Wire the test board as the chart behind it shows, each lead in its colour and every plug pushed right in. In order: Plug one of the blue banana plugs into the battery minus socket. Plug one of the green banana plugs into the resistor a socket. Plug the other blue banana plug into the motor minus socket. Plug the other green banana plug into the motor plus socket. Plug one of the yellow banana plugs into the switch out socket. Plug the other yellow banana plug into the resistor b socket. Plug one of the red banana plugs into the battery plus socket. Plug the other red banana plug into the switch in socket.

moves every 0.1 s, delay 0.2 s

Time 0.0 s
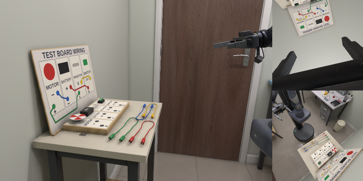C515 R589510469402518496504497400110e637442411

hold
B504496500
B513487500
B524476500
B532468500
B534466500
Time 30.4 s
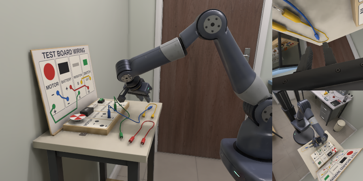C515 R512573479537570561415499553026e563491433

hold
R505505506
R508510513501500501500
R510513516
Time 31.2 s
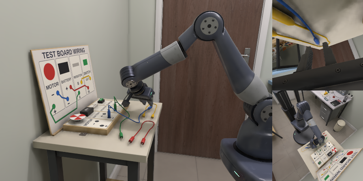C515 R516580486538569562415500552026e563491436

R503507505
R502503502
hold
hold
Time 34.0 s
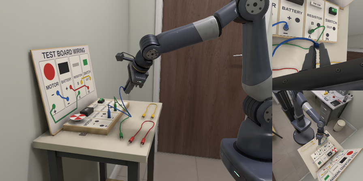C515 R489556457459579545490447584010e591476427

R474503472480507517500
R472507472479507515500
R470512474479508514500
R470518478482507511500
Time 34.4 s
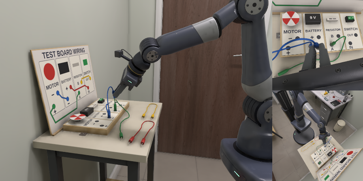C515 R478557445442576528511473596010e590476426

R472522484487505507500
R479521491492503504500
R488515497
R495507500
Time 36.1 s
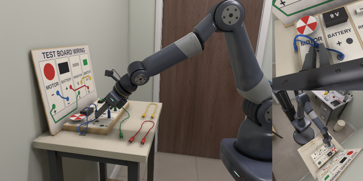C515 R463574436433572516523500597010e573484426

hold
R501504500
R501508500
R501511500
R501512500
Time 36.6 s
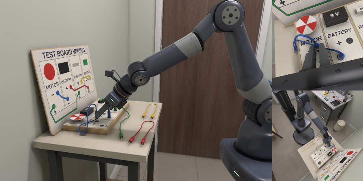C515 R463575436433572516523500597010e572484426

R501514500
R500515500
R501515500
R501514501
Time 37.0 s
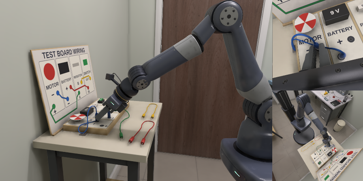C515 R463577436431571516523500597010e571485426

R501510501
R501506501
R501502500
R501500500
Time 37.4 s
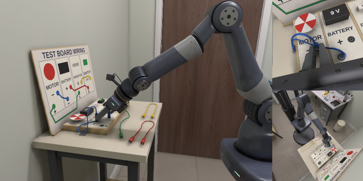C515 R462577436431570516522500597010e571485426

R501499500500500499500
hold
hold
R501497501
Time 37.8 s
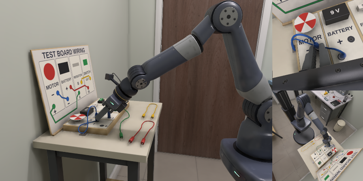C515 R462577436432572516523500597010e571485426

R501495501
R501492500
R501489500500500500500
R501488500
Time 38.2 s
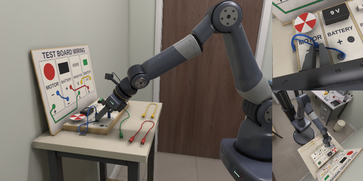C515 R462577436433572515523500597010e571485426

R501492500
hold
R501499501
hold
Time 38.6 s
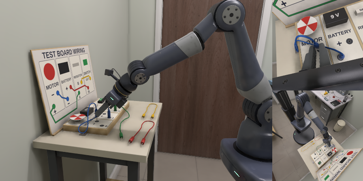C515 R463573436433572516522500597010e573484426

hold
R504499497
R508500493
R510500491
R509500492
R506499495
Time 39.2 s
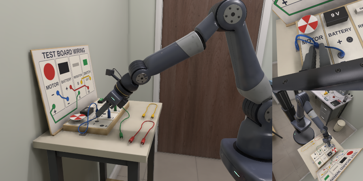C515 R464573434433572516523500597010e574483425

hold
hold
hold
R497500504
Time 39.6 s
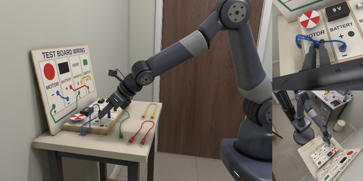C515 R466573432433572515523500597010e576482424

R494501507
R493500508
R493500508
R495499506
R497499504
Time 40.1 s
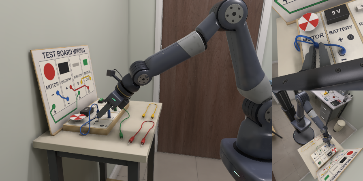C515 R464573434433572515522500597010e574483425

hold
hold
hold
R501502500
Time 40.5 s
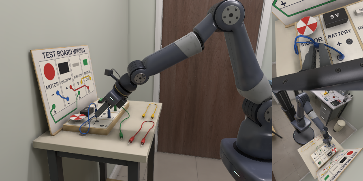C515 R462573436433572516523500597010e573484426

R501504500500501501500
R501507500
R501509500
R501511500
R501512500
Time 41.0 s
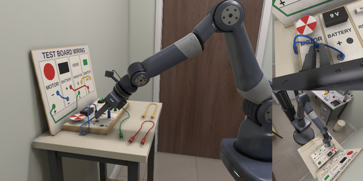C515 R462575436432572516523500597010e572484426

R501514500
R501516500
R501513500
R501512500499500497500
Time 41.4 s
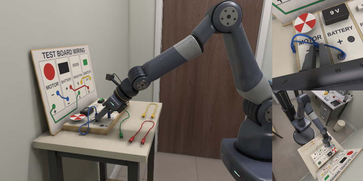C515 R462578436431571516523500597010e570485426

R501509500
R501505500
R501501500
R501499500
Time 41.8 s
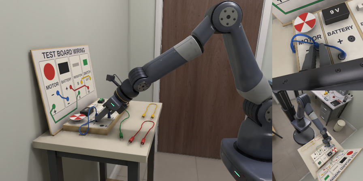C515 R462578436431570516523501597010e570485426

R501498500
hold
hold
R501498500500500500515
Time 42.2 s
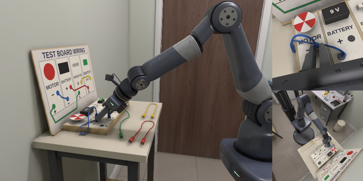C515 R462578436432572516523501597010e571485426

hold
hold
R501500501
hold
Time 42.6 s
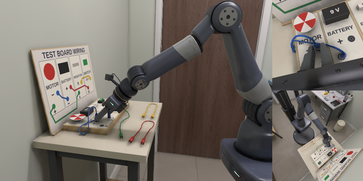C515 R462577436432572516523500597020e571485426

hold
R504497500
R508492498
R513486497497501500500
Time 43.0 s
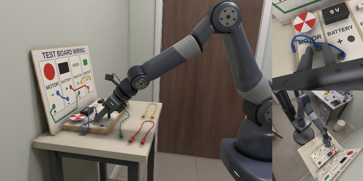C515 R463578436433572516523500597025e571485426

R518482496493502500500
R519482496487505499500
R516485495479507497500
R513489496474508496500
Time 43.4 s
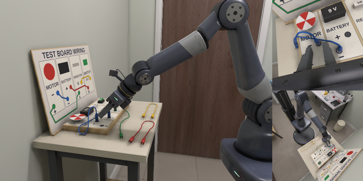C515 R467572435433573513525505597025e577482426

R512489496473508495500
R512489496472507493500
R512489496472506491500
R512490497473505488500
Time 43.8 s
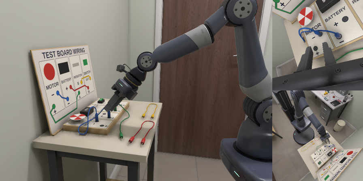C515 R474567433437578495537535586025e584479429

R512491497474505485500
R512494498476505483500
R512497499478504481500
R512500499480504479500
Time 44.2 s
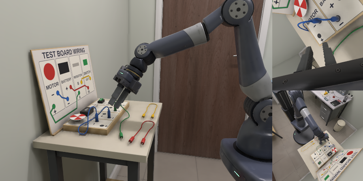C515 R479563432449580467551559563025e583479433

R510503499482505477500
R508507497485505476500
R506509497487506474500
R505510496489506474500
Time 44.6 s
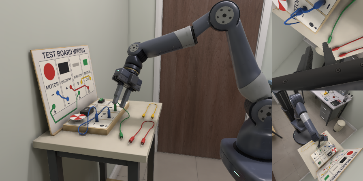C515 R484563431470578446573555540025e575484439

R503512496490507473500
R502513496492507474500
R501512496494507477500
R501512496496506482500
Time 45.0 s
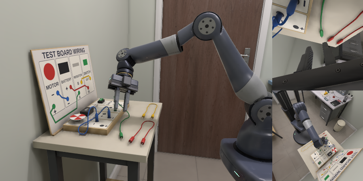C515 R485568430494574433593528524025e563492444

R501512496498504487500
R501509497499502493500
R501504498
hold
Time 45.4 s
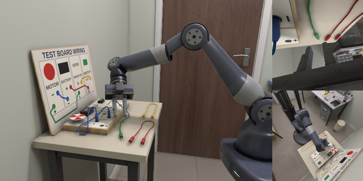C515 R485574428509569428599502514025e555501446

R501499500500500500500
hold
hold
R501505493
R502511485
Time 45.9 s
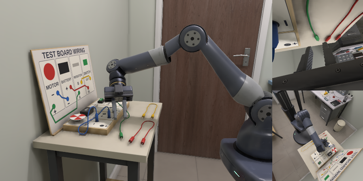C515 R486575427510568428599499513025e554502446

R503514481
R503514482500500501500
R503514485
R503514488
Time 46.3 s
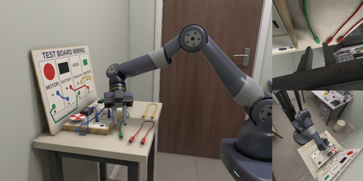C515 R486580421510568428599499513025e553502444

R502511492
R502507495
hold
hold
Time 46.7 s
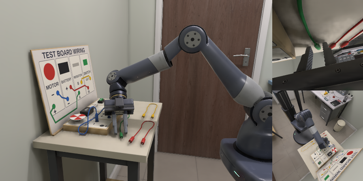C515 R487585416510568428599500513025e552502441

R501500500500500500474
hold
hold
hold
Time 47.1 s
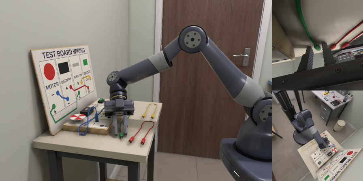C515 R487586416510568428599500513019e552502441

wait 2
R501498500
R500491500500500501500
R499482501500499503500
R500478501502497510500
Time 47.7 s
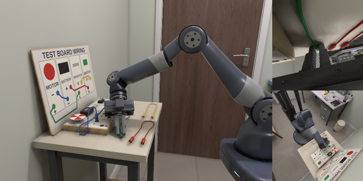C515 R487586416510568428599500513010e552502441

R500479501503494517500
R500480500505492522500
R499482501507492525500
R499482501508493526500
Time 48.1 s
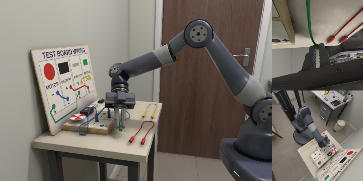C515 R486578416503571430597514518010e557496440

R499483501510493526500
R498484502512494525500
R498486502514495524500
R497486503516495523500
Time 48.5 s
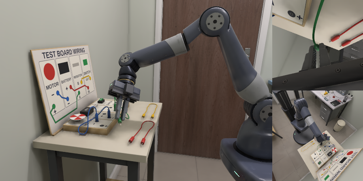C515 R485570417483577439583545533010e570487436

R497486503518495522500
R496488504520495519500
R495488504522495518500
R493490506523495516500
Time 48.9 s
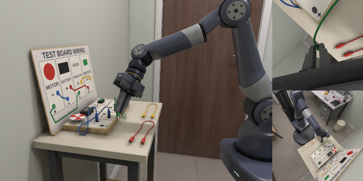C515 R484564418460580455561560552010e582479431

R491491507524495514500
R488496509525495511500
R486501510527494509500
R485506509526493506500
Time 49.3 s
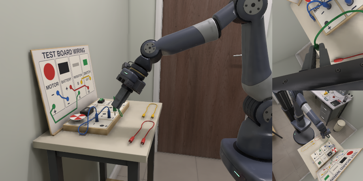C515 R481559420443580479543550575010e590476427

R485509509526492505500
R486511508524492504500
R488513507521493502500
R489513506513496501500
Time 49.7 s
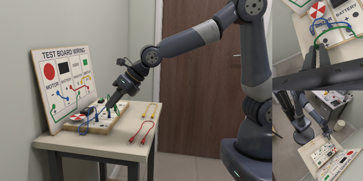C515 R474561424436577504530520593010e587477424

R490512505506498501500
R494508503502499500500
hold
hold
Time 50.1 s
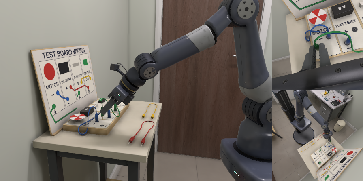C515 R469567426434573515522501597010e580480422

hold
hold
R501502501
R501506501
R501508500
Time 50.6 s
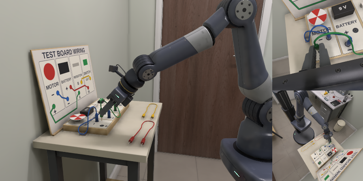C515 R468568426434573515522500598010e579480422

R500507500
R500507500
R501508501
R501509501
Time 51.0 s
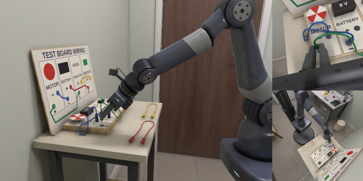C515 R468572426434574515522500598010e578481422

R501510501
R501511501
R501511501
R501512501
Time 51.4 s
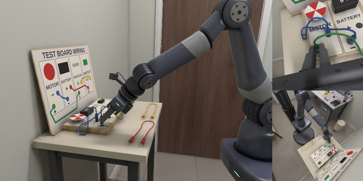C515 R468576426434573515522500598010e576482422

R501513501
R501512501
hold
R501508501
